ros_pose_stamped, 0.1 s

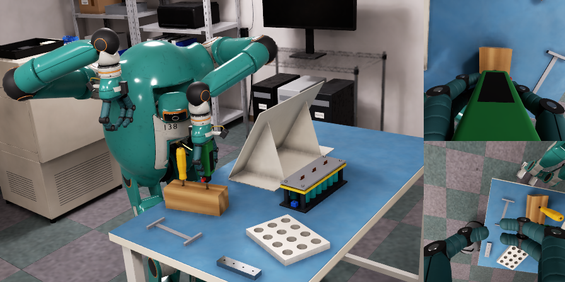R 401 -332 333, 0 0 -100, -51 86 0, 14, tips 0 -16 129, 12 15 131, -12 15 131. L 410 -78 141, 1 0 -100, 52 -86 0, 36, tips 0 27 145, 12 -26 146, -12 -26 146. Base. Camera 1697 -846 793, -79 49 -35, 55 83 -8
right_pose: {position: {x: 0.4009, y: -0.3322, z: 0.3335}, orientation: {x: -0.265, y: 0.964, z: 0.001, w: 0.002}}
right_gripper: {position: 0.0141}
right_thumb: {thumb_x: 0.0000, thumb_y: -0.0162, thumb_z: 0.1294}
right_index: {index_x: 0.0115, index_y: 0.0151, index_z: 0.1311}
right_middle: {middle_x: -0.0115, middle_y: 0.0150, middle_z: 0.1306}
left_pose: {position: {x: 0.4104, y: -0.0776, z: 0.1408}, orientation: {x: 0.963, y: 0.268, z: 0.003, w: 0.001}}
left_gripper: {position: 0.0364}
left_thumb: {thumb_x: 0.0000, thumb_y: 0.0272, thumb_z: 0.1451}
left_index: {index_x: 0.0115, index_y: -0.0265, index_z: 0.1465}
left_middle: {middle_x: -0.0115, middle_y: -0.0262, middle_z: 0.1462}
base: {forward: 0.0000, left: 0.0000, turn_left: 0.000}

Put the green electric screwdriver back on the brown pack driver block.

right_pose: {position: {x: 0.4022, y: -0.3323, z: 0.3321}, orientation: {x: -0.265, y: 0.964, z: 0.001, w: 0.001}}
right_gripper: {position: 0.0137}
right_thumb: {thumb_x: 0.0000, thumb_y: -0.0161, thumb_z: 0.1298}
right_index: {index_x: 0.0115, index_y: 0.0144, index_z: 0.1311}
right_middle: {middle_x: -0.0115, middle_y: 0.0145, middle_z: 0.1308}
left_pose: {position: {x: 0.4116, y: -0.0781, z: 0.1406}, orientation: {x: 0.963, y: 0.268, z: 0.003, w: 0.000}}
left_gripper: {position: 0.0378}
left_thumb: {thumb_x: 0.0000, thumb_y: 0.0288, thumb_z: 0.1451}
left_index: {index_x: 0.0115, index_y: -0.0280, index_z: 0.1465}
left_middle: {middle_x: -0.0115, middle_y: -0.0278, middle_z: 0.1463}
